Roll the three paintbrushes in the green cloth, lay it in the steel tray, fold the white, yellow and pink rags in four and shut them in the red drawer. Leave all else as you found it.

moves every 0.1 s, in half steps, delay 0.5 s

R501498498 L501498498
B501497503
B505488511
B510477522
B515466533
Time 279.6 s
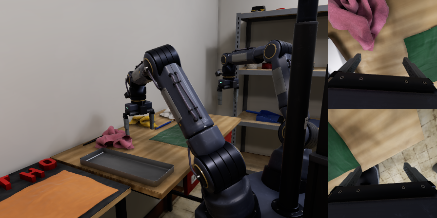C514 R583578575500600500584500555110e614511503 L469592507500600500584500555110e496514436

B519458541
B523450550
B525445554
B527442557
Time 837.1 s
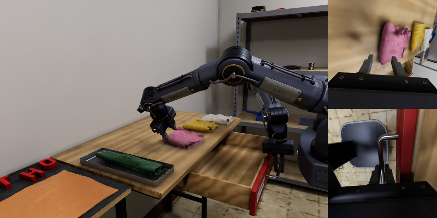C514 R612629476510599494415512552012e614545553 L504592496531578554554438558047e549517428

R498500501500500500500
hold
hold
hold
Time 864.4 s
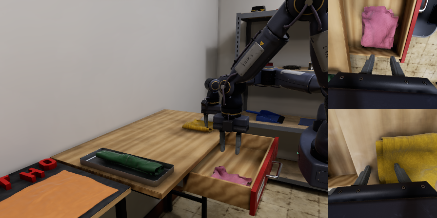C514 R560608558502600499417502556062e636542573 L553593449500600500586500449040e585476407

R503500456
R501500454499498498500
R501500454499496498500e483508490
R503502456
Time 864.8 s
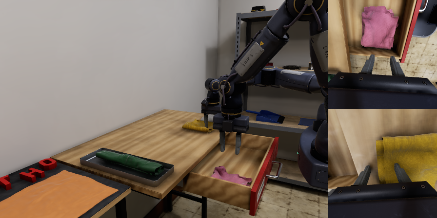C514 R560608557501600499417502556062e636541573 L553593449500600500586500449040e585476407

R503502456
R503500456500498500500
R501500454
R503500456499498498500
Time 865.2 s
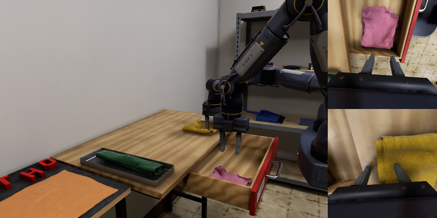C514 R560608548501600499417501555062e634540571 L553593449500600500586500449040e585476407

R501500454e485510489
R503502456500498500500e485510489
R503502456498496501500
R503500456
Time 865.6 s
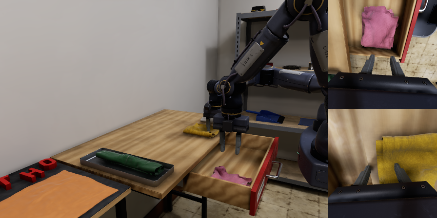C514 R560608539501600500416501554062e631541569 L553593449500600500586500449040e585476407

R503500456499498498500
R501502454
R503502456499498498500
R503500456
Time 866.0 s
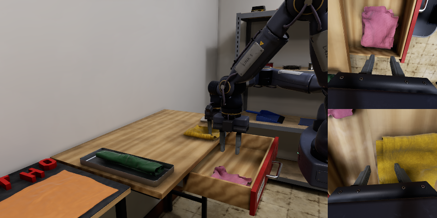C514 R560608530501600500415501553062e628541567 L553593449500600500586500449040e585476407

R503502456500498500500e484508485
R502502459501496502500
R501504474505498511500
R501508492511500522500
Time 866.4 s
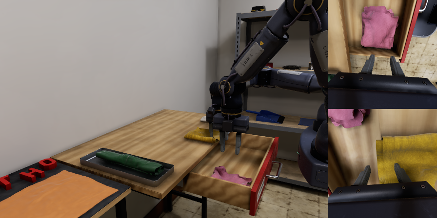C514 R560608519501600500414501552062e623540563 L553593449500600500586500449040e585476407

R503508500514500527500
R503508500516500528500e505492504
R500508500516502528500
R501508502516502528500
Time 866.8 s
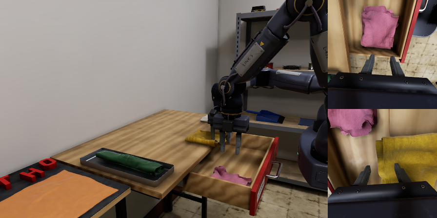C514 R560608511501600500414500550062e620541560 L553593448500600500586500449040e585477407

R501506502517500527500
R498506501516500525500
R497506502514500527500e492506493
R497506502516500528500
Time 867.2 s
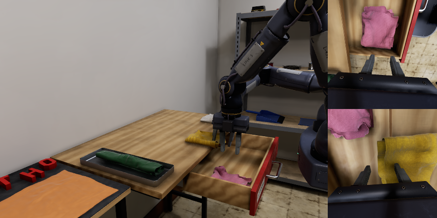C514 R560610510482598511415479549062e622538561 L552593449500600500586500449040e585476407

R498506504517500527500
R498504501517500527500
R498504501516500528500
R497506502516500528500e481526481
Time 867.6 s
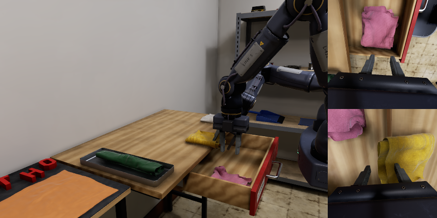C514 R559612510460589524424454545062e621536560 L553593448500600500586500449040e585476407

R497506502517502527500
R498504501516500525500
R500502500509500516500
hold
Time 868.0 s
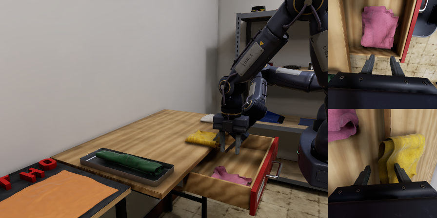C514 R559613511445577533434436539062e618537557 L552593448500600500586500449040e585476407

hold
hold
hold
hold
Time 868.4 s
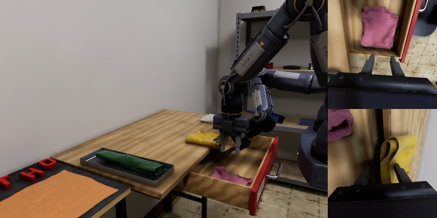C514 R558614511431560541449420531062e614542553 L552593448500600500586500449040e585476407

R502500503
hold
hold
hold
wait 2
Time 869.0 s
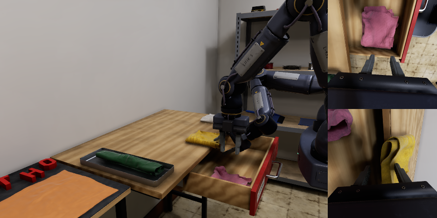C514 R558615511430557542451418530062e614543553 L552593448500600500586500449040e585476407

R503496500500500500496
R501494502
R498490501
R497488502500500500496
R497486502500500500496
R498486501500500500496
R498486501501500502496
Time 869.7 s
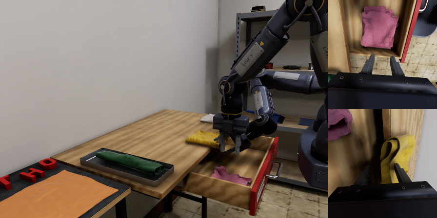C514 R558614512430558542451418529060e614542553 L552593448500600500586500449040e585476407

R500486503501500502496e505498506
R500484503500500500496
R500484500500500500496
R500490500500500500496
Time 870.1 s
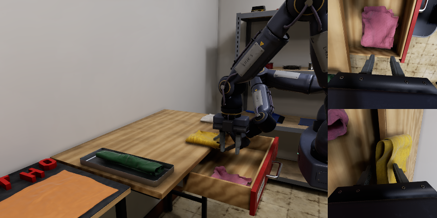C514 R557612512430558542450418530052e614541553 L552593448500600500586500449040e585476407

R503496500500500500496
R503498500500500500496
R502498499500500500496
R500498500500500500496
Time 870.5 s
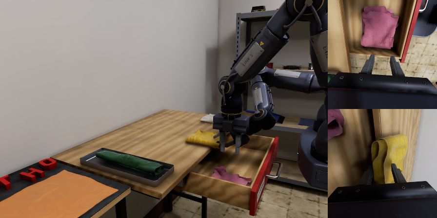C514 R556609512430557542451418529044e615539554 L552593449500600500586500449040e585476407

R500500500500500500496
R503500500500500500496
R503498500500500500496
R503498500498500501496
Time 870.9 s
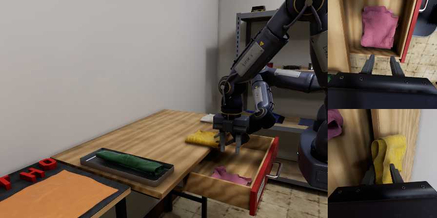C514 R556608512430558542450418529036e615538554 L552593448500600500586500449040e585476407

R502498499498500501496
R502500499501500502496
R503498500501500502496
R503498500500500500496
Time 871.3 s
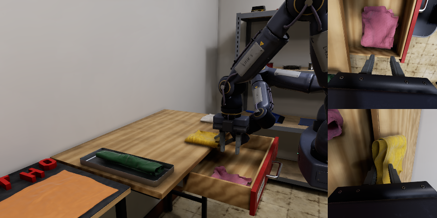C514 R556608512430558542450418529028e615538554 L552593448500600500586500449040e585476407

R501498502500500500496
R500500500500500500496
R502498499500500500496
R502498499500500500496
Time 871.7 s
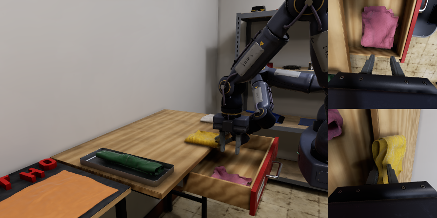C514 R556609512430557542451418529020e615538554 L552593448500600500586500449040e585476407

R503498500500500500497
hold
R503498500500500500497
hold
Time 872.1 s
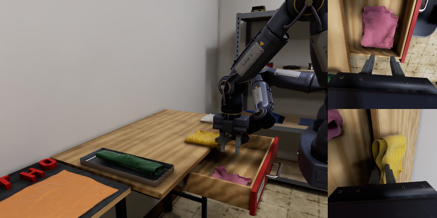C514 R556608512430557542451418529012e615538554 L552593448500600500586500449040e585476407

hold
hold
R512504493499500498500
R523506488498500497506
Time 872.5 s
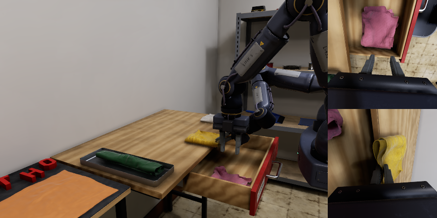C514 R556608512430557542451418529005e615538554 L552593448500600500586500449040e585476407

R528508484496500495500
R528512484496500495500
R524514485497500492506e496512498
R521516487496500491500e500516503
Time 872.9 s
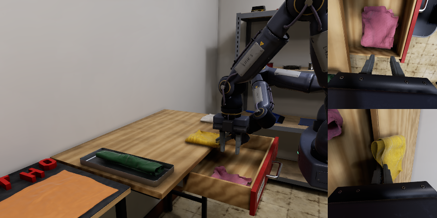C514 R556608512430557542451418529005e615538554 L552593448500600500586500449040e585476407

R522522489493500490500
R522528489492500489500
R520530490492500489500
R519530491495500489500
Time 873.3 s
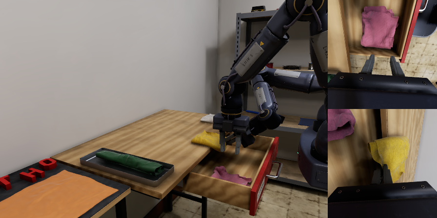C514 R562611509432561541447421531004e614540553 L552593449500600500586500449040e585476407

R519528491495500489500
R517524490492500489500
R517522490491500487500
R517518490491500484500
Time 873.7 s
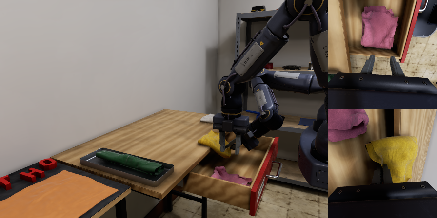C514 R566616507437568538442427535004e615542554 L552593448500600500586500449040e585476407

R517514490491500484500e508510511
R517514490490500483500
R517514493490500483500
R516512491490500483500
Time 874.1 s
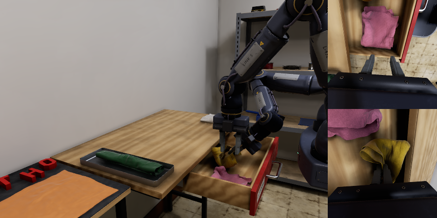C514 R570622505443575534436434539004e615545554 L552593448500600500586500449040e585476407

R517512490490500483500
R517512490490500483500
R519510491488500484500
R520510490488500484500
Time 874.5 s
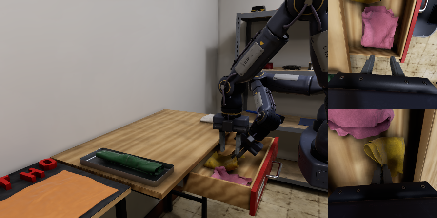C514 R573626503453584528428445543004e616547556 L552593449500600500586500449040e585476407

R520508490490500483500
R519508489489500481500e506512508
R519508489490500483500e506514508
R519508489490500483500e505512506
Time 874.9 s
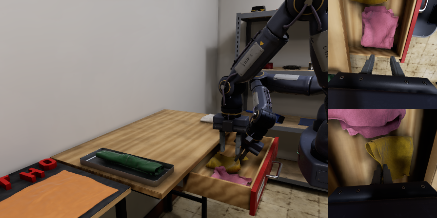C514 R577629500466592520421460547004e618548558 L552593448500600500586500449040e585476407

R519506489490500483500e505514504
R519504489490500483500 Le494498502
R514504495
R506502498498500497500
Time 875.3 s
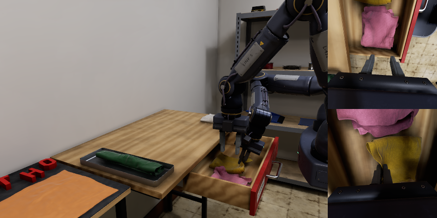C514 R580631498477596514417473550004e619549559 L552593448500600500586500449040e585476407

R503498500499500498500
hold
hold
R506500495499500498518
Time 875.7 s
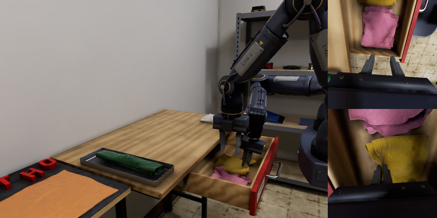C514 R584632496489599507415487551004e620551561 L553593449500600500586500449040e584476407

R511502495499500498522
R509502496499500498500
hold
hold
